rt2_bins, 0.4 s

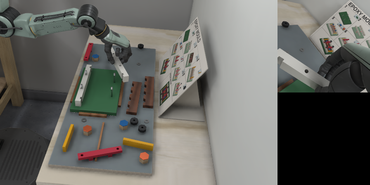R 632 -7 130, 0 1 -100, 94 34 0, 18, tips 19 38 149, 31 74 151, 8 75 150, -14 51 67. Base. Camera 681 -1146 892, 4 77 -64, 100 0 7

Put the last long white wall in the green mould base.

0 121 68 127 128 128 58 249 128 128 128 128 128 128 128 128 128 128 128 128 128 128 128
